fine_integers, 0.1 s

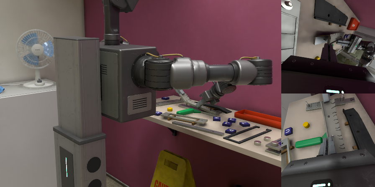R 560 -40 42, 1 77 -64, 100 -1 0, 5. L 581 105 72, 0 -77 -64, 0 -64 77, 4. Base. Camera -714 -1080 468, 63 74 -22, 76 -65 0
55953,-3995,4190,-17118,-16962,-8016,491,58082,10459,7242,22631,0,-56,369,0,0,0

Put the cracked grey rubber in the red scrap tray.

56062,-4239,4720,-16726,-16550,-8425,437,58108,10463,8208,22674,-12,-61,382,-2,0,-1
